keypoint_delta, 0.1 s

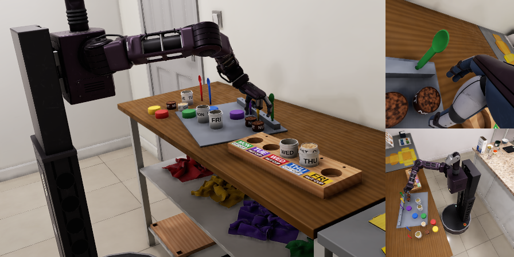R 190 470 1414, 0 100 0, 89 0 -46, 67, tips 12 -1 105, 20 79 106, 5 79 106, -8 34 55, -18 33 50. Base. Camera 549, -3 34 94, 100 9 0

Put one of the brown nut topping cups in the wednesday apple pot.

R498515508501500501501500500t500499500i500501500m500501500r500500499l501501500
